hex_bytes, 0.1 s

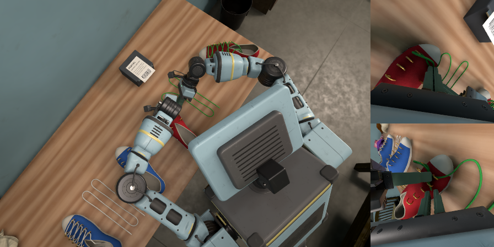R -23 1114 290, -39 67 -63, -15 62 77, 9. L -68 1102 282, -10 96 27, 21 -25 95, 1. Base. Camera 1175, 1 98 19, 100 -1 0

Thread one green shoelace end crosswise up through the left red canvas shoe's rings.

7FF80082E7F681580DEF4800800800800800800FFF800800800
